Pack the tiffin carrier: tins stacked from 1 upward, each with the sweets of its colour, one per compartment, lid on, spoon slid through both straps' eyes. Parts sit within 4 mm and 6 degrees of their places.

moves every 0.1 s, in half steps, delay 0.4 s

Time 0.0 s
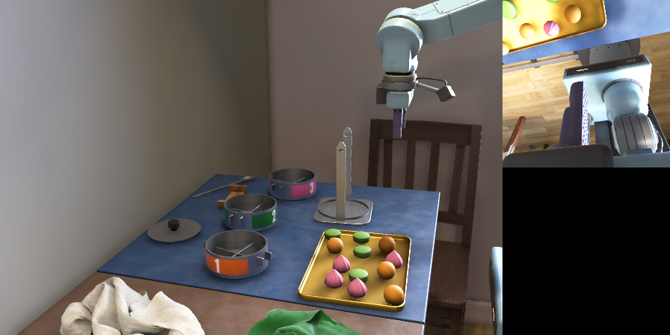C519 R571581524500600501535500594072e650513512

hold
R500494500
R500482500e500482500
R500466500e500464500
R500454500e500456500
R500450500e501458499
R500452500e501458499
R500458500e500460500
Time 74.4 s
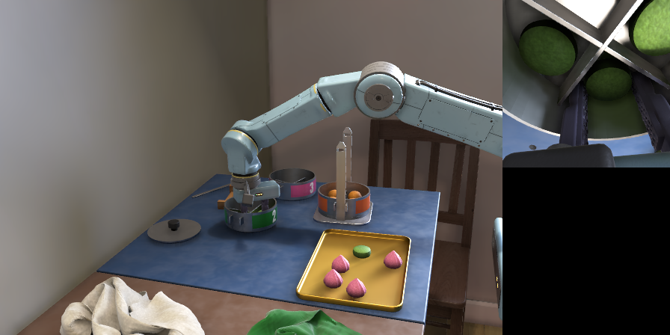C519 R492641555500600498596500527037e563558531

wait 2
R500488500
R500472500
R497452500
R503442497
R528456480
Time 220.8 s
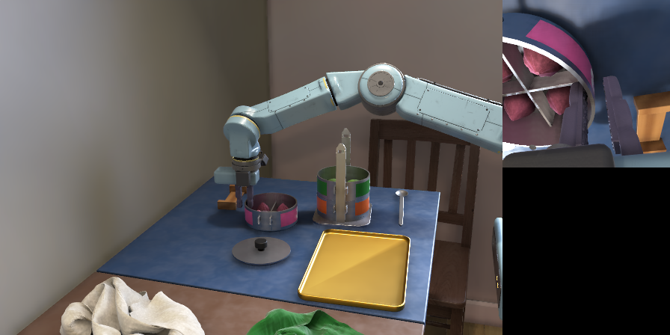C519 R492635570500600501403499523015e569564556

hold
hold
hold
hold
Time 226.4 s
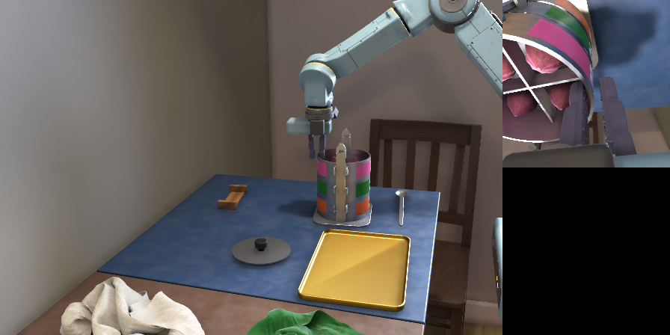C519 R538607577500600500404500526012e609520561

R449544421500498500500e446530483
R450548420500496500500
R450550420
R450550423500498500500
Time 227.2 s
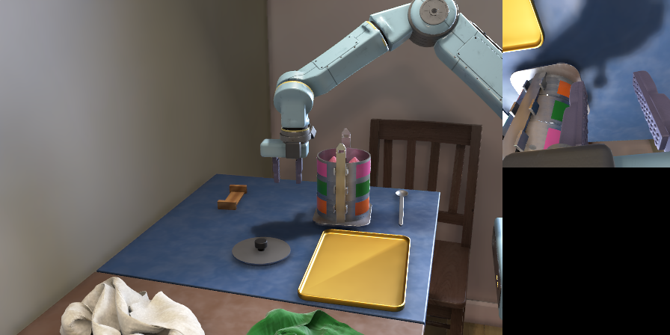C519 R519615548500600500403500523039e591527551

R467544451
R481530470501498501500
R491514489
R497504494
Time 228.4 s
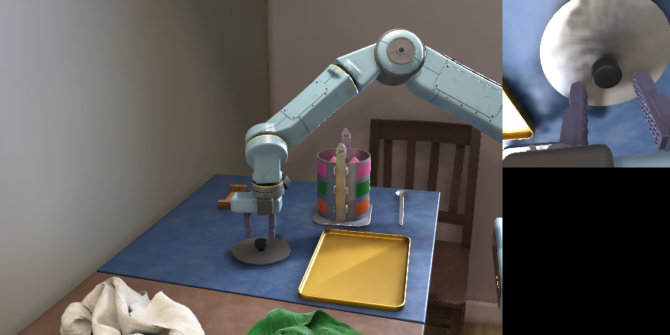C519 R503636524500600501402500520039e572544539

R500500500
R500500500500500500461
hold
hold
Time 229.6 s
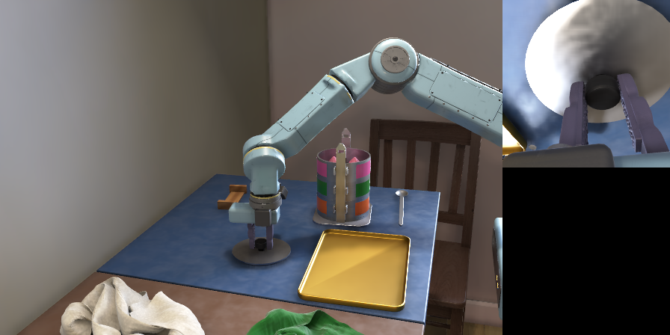C519 R502641524500600501402500520026e570548539

R531422556
R534424565e554452539
R536430572
R536432575
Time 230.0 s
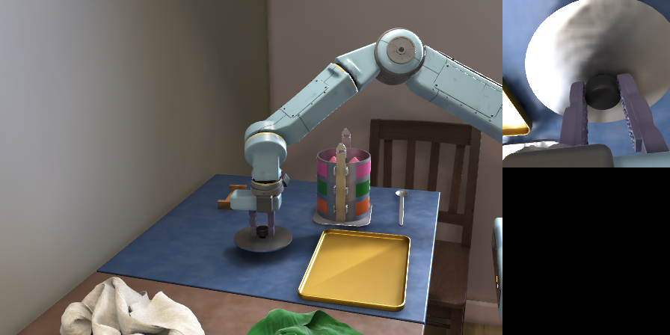C519 R504632527500600501402499520026e573543539

R537432576
R540434576
R544438575
R551438573
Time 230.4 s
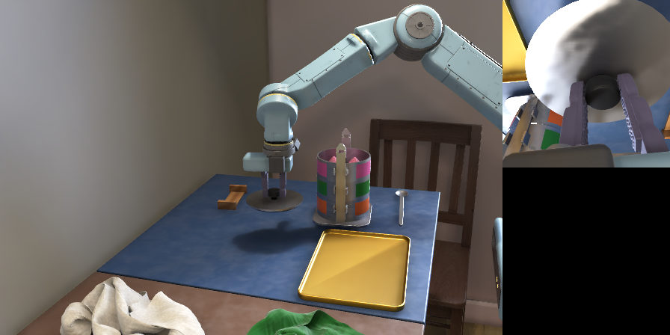C519 R512616542500600501402499520026e584532547

R557440568
R564440563
R575446552
R584452541
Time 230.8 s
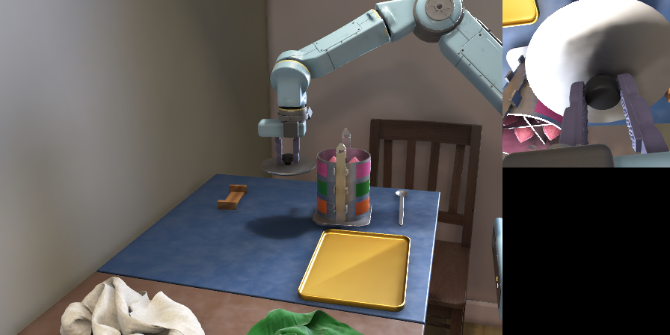C519 R521601558500600501402500520026e596524552

R591462525
R592476512
R569498501
R541514496
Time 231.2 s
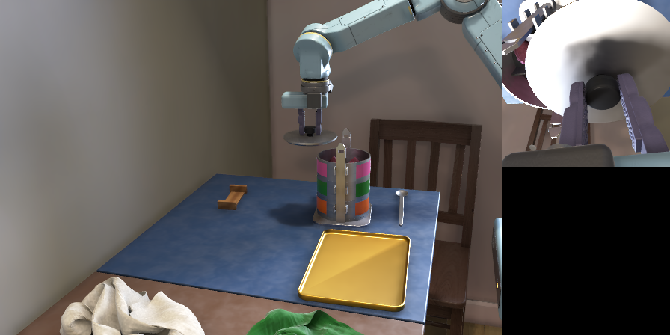C519 R537589571500600501402500520026e611515554

R516514496
hold
hold
R500500500
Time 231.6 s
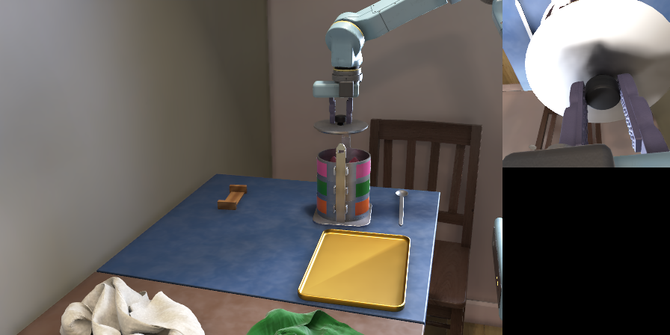C519 R553585573500600501402500520026e626506549

R500502500
R500512500
R497526500
R500540500
R500548500
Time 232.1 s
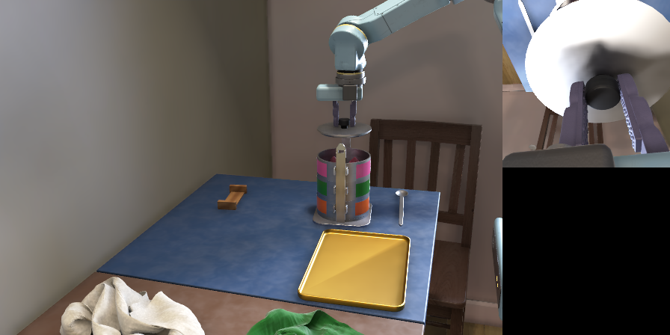C519 R555587573500600501402500520026e627505549

R500548500
R500542500
R500532500
R500520500
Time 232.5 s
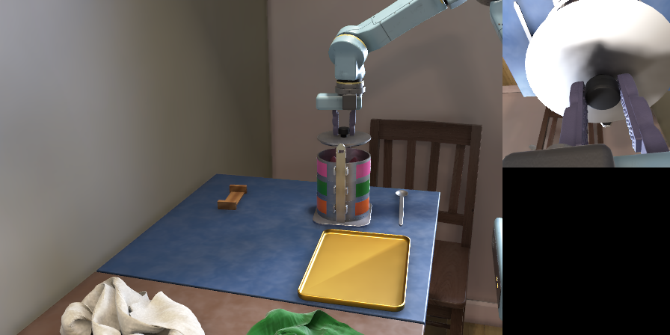C519 R555594573500600501402500520026e625507551

R500512500e500506511
R500508500500500500510
R500504500500500500509
hold
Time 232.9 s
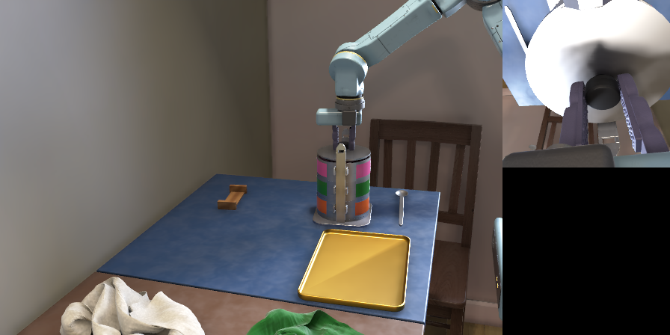C519 R555602573500600501402500520026e622509554

hold
hold
hold
R501492501
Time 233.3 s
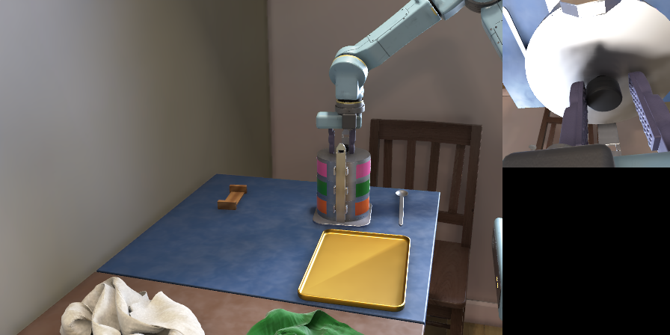C519 R555604573500600501402500520035e622510555

R503484500
R504474499
R508468500
R533474515500502500500
R560486531500502500482
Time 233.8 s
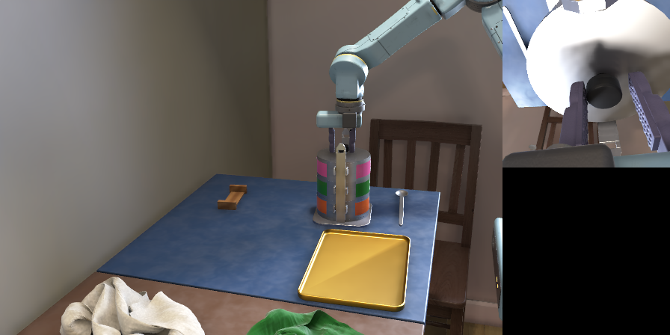C519 R555603573500600501402500520035e622510555

R575512538500502500500
R577536536500502500500
R575552538500502500500
R572558535500502500500
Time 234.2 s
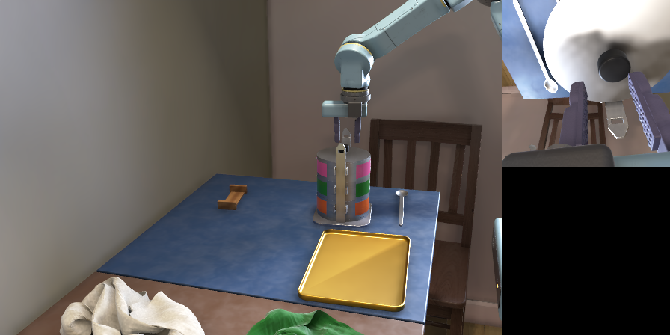C519 R561597575500600501402500520035e626507552

R568566534500504500500
R564572532
R554576528500502500500
R550582524500502500500
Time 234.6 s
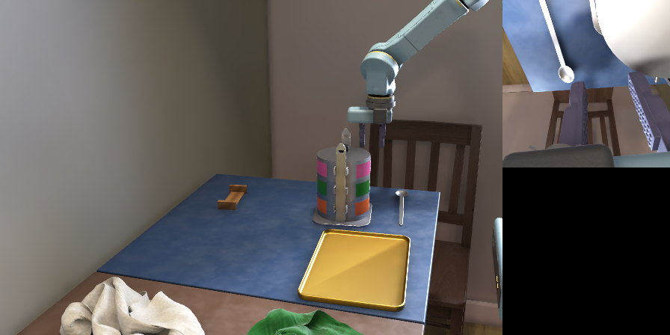C519 R577605583500600501402500522034e635505553

R538584518500502500500
R527582513500502500500
R516566507500502500500
R507542501
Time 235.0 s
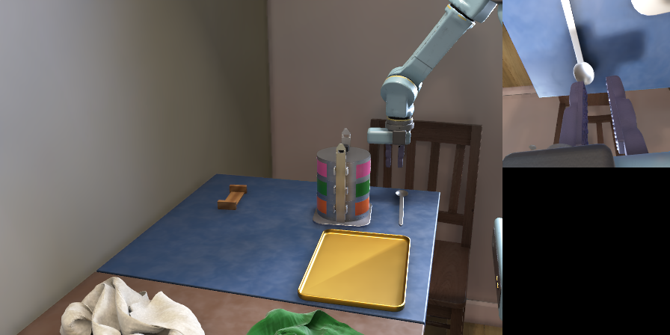C519 R591622589500600501403500524017e637509561

R501520501
hold
R500500500
hold
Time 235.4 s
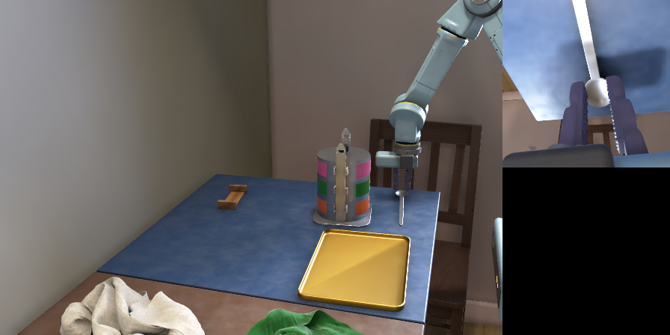C519 R596637592500600500403500525017e633516571

R500502500
R500516500
R500528500
R497524500
R496512501
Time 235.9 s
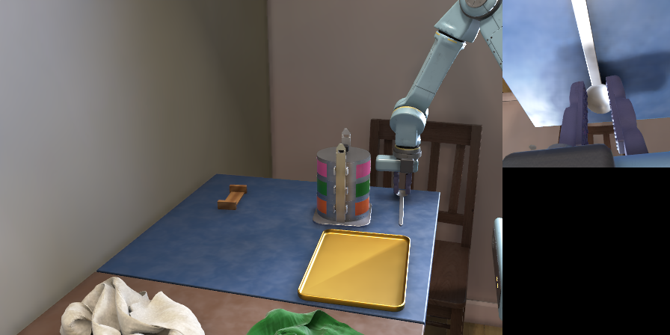C519 R596639592500600501403500525017e631518572

R496506501
hold
hold
R500500500500500500483
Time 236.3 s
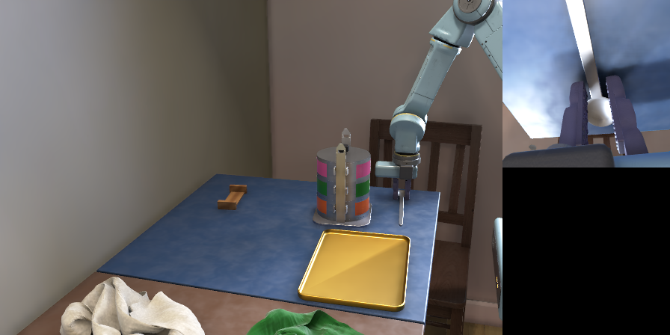C519 R596644592500600500403500525017e628520574

hold
hold
hold
hold
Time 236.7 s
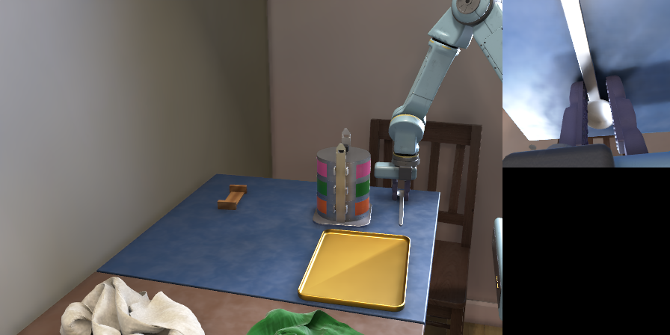C519 R595644592500600500403500525017e628521575

hold
R500496500
R500482500
R500466506
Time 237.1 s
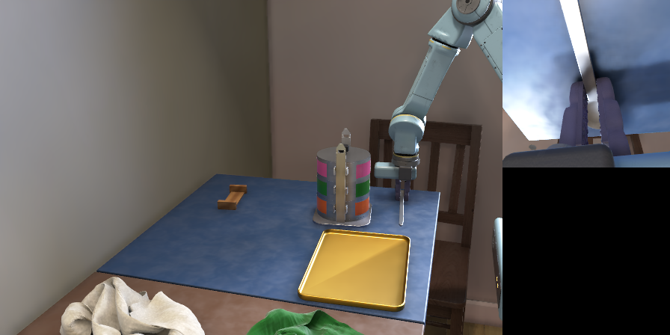C519 R595644592500600501403500525009e628521575

R506454531
R509444559
R505440575
R496440581
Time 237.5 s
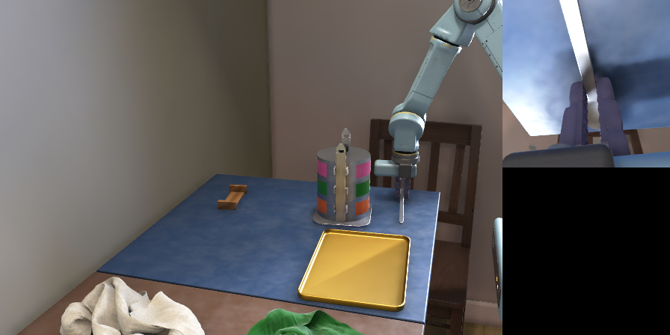C519 R595642592500600501403500525009e629520574

R486438582
R479436578
R466436574499498499500
R457436570
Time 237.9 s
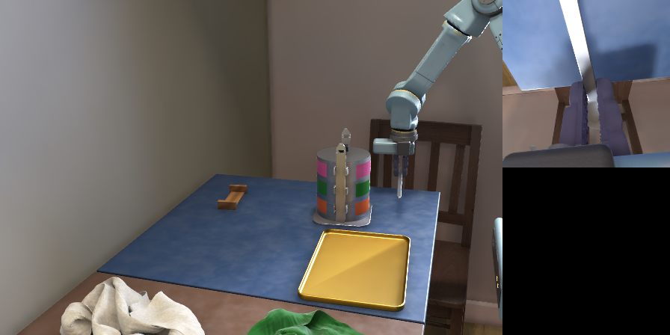C519 R596629605500600501403500525009e638517574

R445436561
R439438553499500501500
R430444540
R425452530
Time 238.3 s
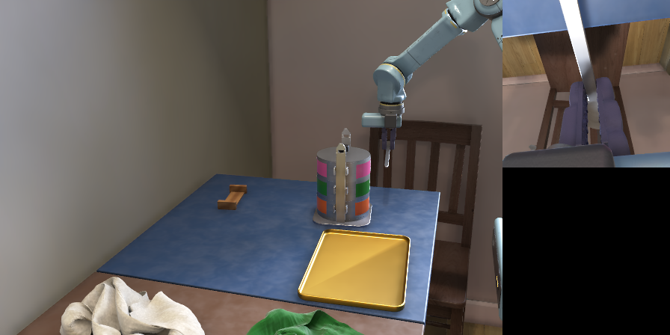C519 R591615622501600500403501525009e641518576

R438466512
R459484502
R482494499
hold
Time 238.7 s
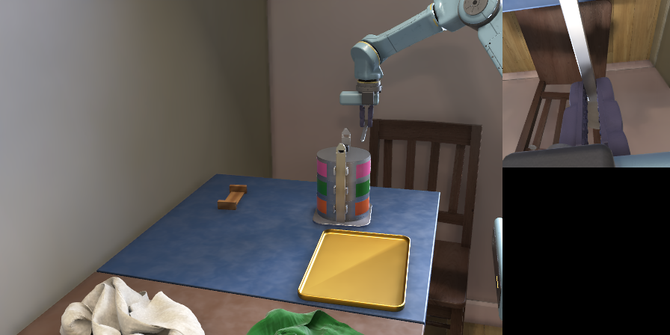C519 R577602633500600499403500525009e633523580

hold
hold
R497500492
R496500487500498500500
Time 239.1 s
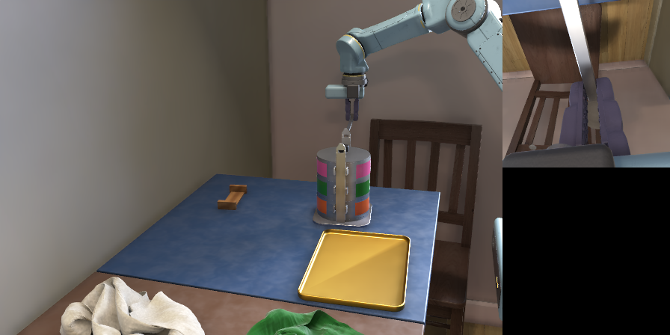C519 R569599634500600499403500525009e626527581

R496498487
R497498492
R499500493
R500500497
hold
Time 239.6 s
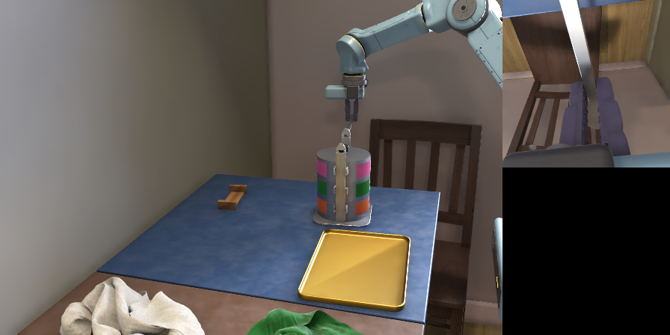C519 R569599632500600499403500524009e626526580

hold
R499498499
R499498499499500499500
R499498496
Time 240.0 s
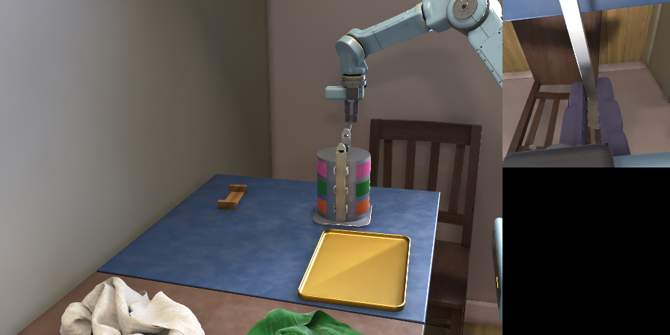C519 R568599631500600499403500524009e626525579

R499500493
R499500490
R499498490
R497498489
R497500489
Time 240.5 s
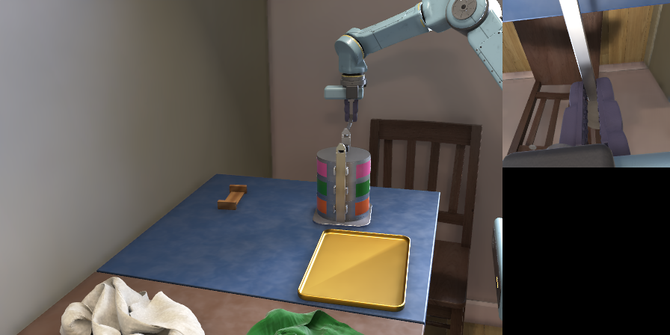C519 R568599631501600499403501524009e626525579

R499500493
hold
hold
hold
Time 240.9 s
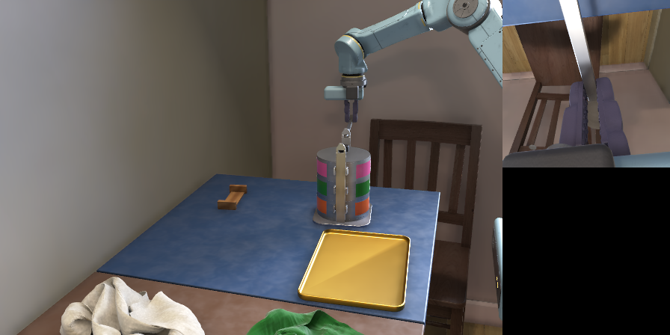C519 R568599629501600499403501524009e626524578

R497500489
R494500475
R491498469
R491498466
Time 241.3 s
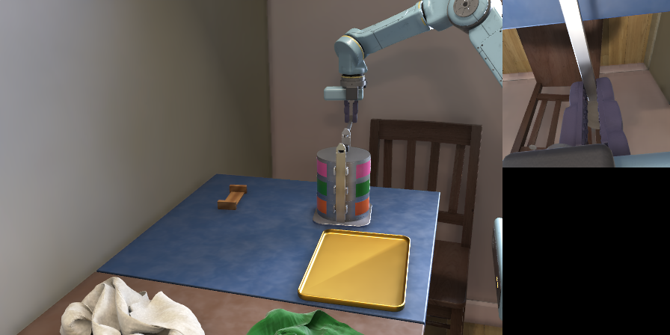C519 R567599627501600499403501524009e626524578

R490498465
R491500463
R491500463
R491498466499500501500
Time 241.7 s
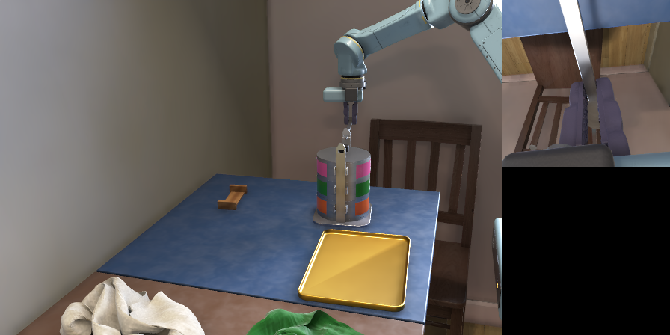C519 R566599622501600499403501524009e626522576

R491498466
R491500466
R490500465
R491500463e503490489
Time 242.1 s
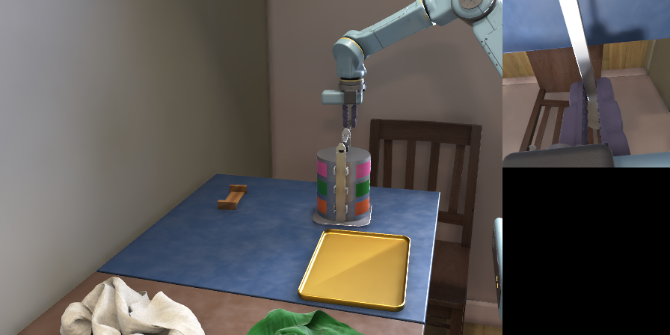C519 R564599614501600499403501524009e626519572

R493498465
R491498466
R490500468
R493500473
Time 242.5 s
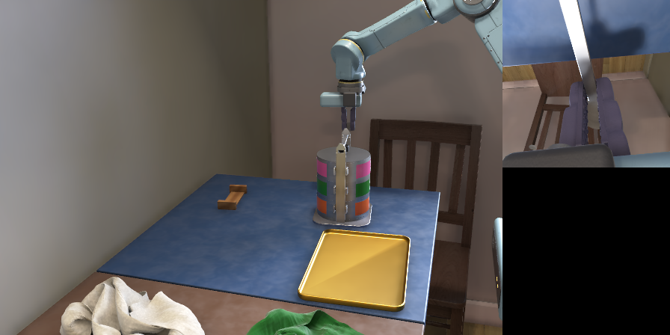C519 R562599607500600498403501524009e625517569

R497500486
R499498496
hold
hold
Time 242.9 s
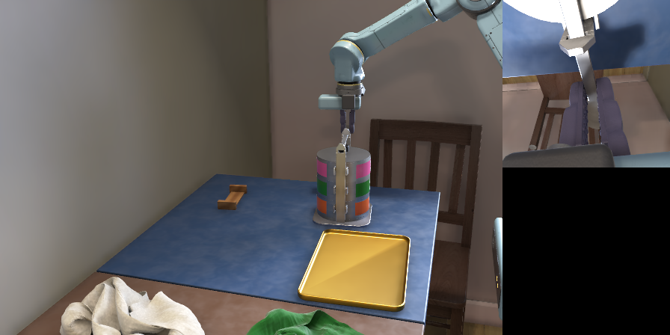C519 R560599600500600498403501524009e625515566

hold
R500500497501500499500
R500500494
R499500493
R499498493
R497498489
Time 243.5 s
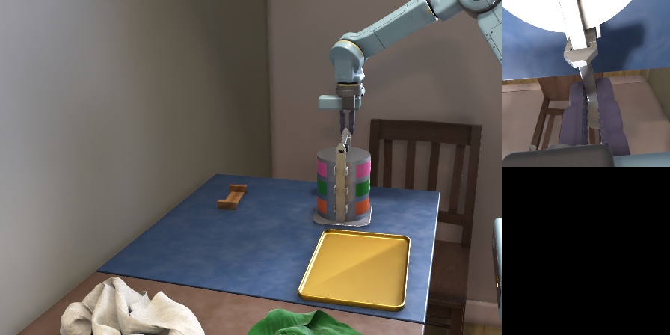C519 R560599598500600498403501524009e625514565

R497500489
R497500489
R499500493
hold
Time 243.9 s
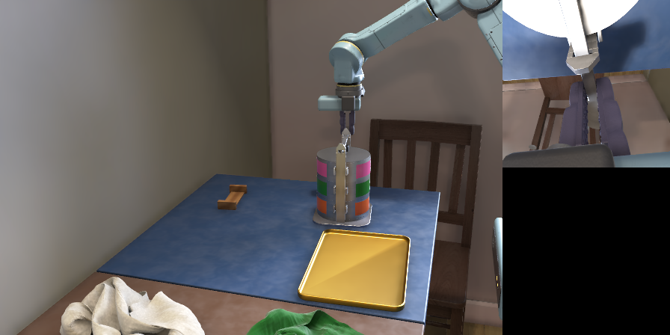C519 R559599597501600499403501524009e625514564

hold
R499500496
R499500490
R496502487
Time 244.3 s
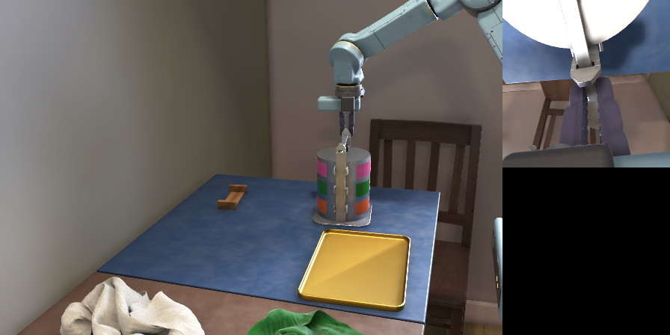C519 R559599595501600499403501524009e624513563

R496502490500500500510
R497502494500500500508
R500500497
hold
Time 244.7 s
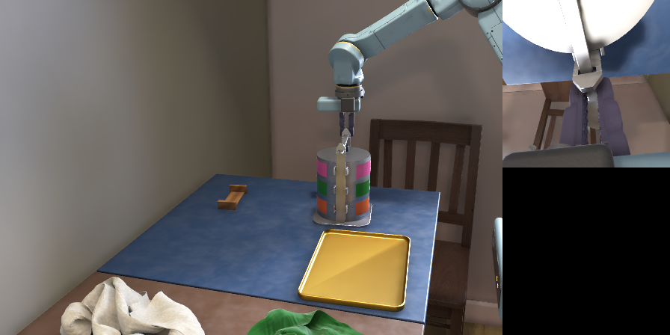C519 R558599593501600499403501524009e624513563

R500498500
R503488500
R504478507
R507482544
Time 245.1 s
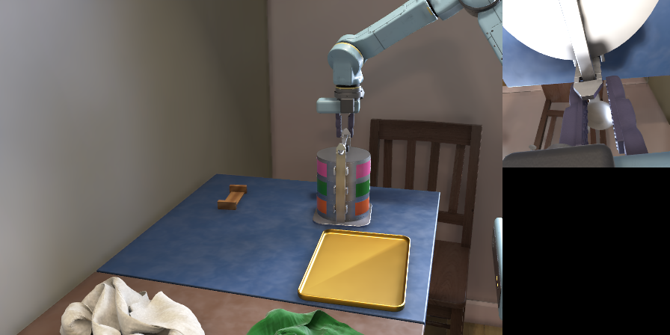C519 R558599592501600499403501524017e624513562

R506494582501500501500
R508502586
R506504565503500500500
R502514533
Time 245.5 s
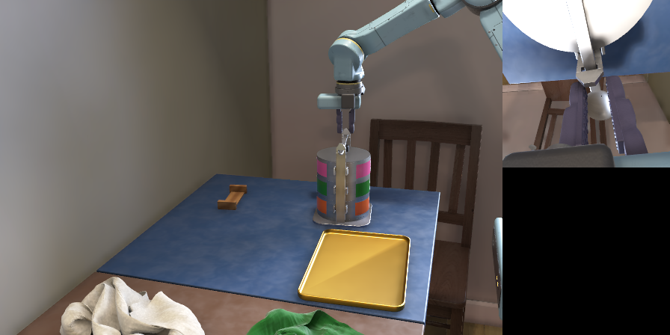C519 R559596594501600499403501524017e625512562

R497522503
R496516484
R496504479
R498498484
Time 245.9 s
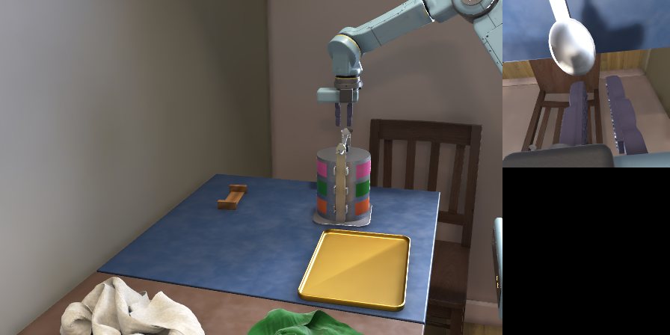C519 R560596609500600500403500524017e625517569

R499500496
hold
hold
R503490506
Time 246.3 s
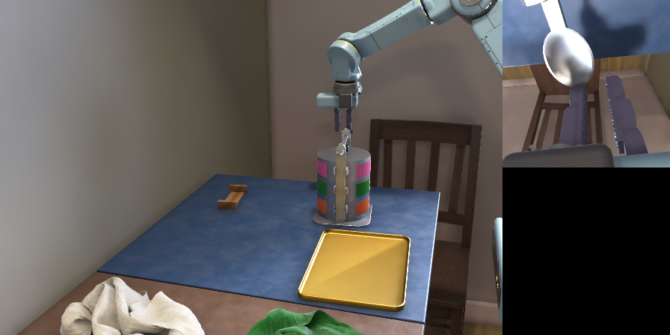C519 R559599607500600501403500524017e624517569

R503478511
R501456510
R500438506500500500540
R501428501500500500540
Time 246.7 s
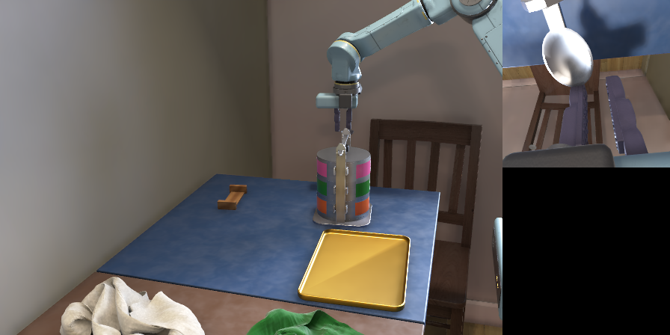C519 R559599607501600501403500524017e624517569

R500432500500500500540
R500450500500500500540
R500466500500500500535
R500484500
